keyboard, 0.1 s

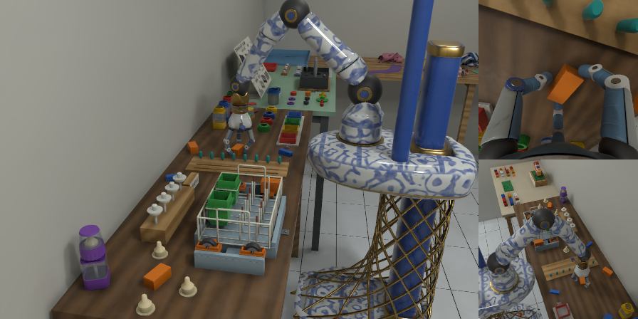R -1 665 1588, 0 100 0, -91 0 42, 56, tips 0 -20 147, 38 22 147, -38 21 147. Base. Camera 686, 0 41 91, 100 1 0

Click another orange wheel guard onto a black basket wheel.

> x3 thumb 0 2 0
